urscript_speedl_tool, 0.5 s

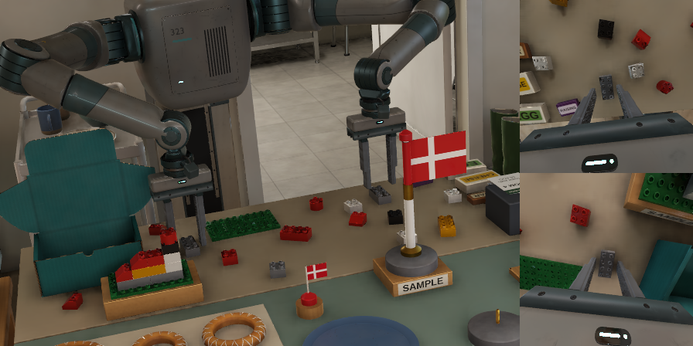R -241 810 1710, -1 100 0, -95 -1 -30, 50. L 202 784 1893, 0 100 -1, -97 0 -25, 50. Base. Camera 832, -4 36 93, 99 10 0

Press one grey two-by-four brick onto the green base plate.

speedl(in_tool([-0.002, 0.000, -0.012, 0.00, -0.01, 0.00]), a=5) # right
rq_move(214) # right
speedl(in_tool([0.000, 0.000, 0.000, 0.00, 0.00, 0.00]), a=5) # left
rq_move(155) # left
set_base([0.000, 0.000, 0.000])
